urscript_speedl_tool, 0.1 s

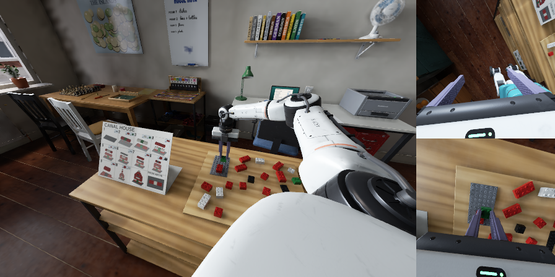R 89 503 594, 1 100 -1, 97 -1 -23, 25. L -386 102 -96, 0 100 0, 65 0 76, 128. Base. Head -49 33. Camera 596, 0 55 84, 100 0 0

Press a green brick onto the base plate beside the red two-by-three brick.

speedl(in_tool([0.012, -0.021, 0.092, 0.00, 0.00, 0.00]), a=5) # right
rq_move(254) # right
speedl(in_tool([0.000, 0.000, 0.000, 0.00, 0.00, 0.00]), a=5) # left
rq_move(0) # left
set_base([0.000, 0.000, 0.00])
set_head([0.00, 0.00])
